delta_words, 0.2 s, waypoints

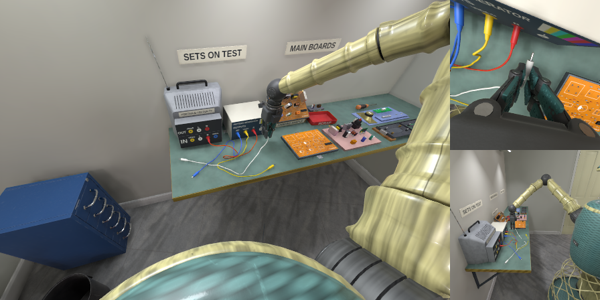R 215 534 666, -1 100 2, 96 0 29, 10. Camera 614, 0 70 71, 100 0 0

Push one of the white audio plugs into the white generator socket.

R right 7 down 19 away 15 tipnear 1 cw 1 tipright 1 close 10
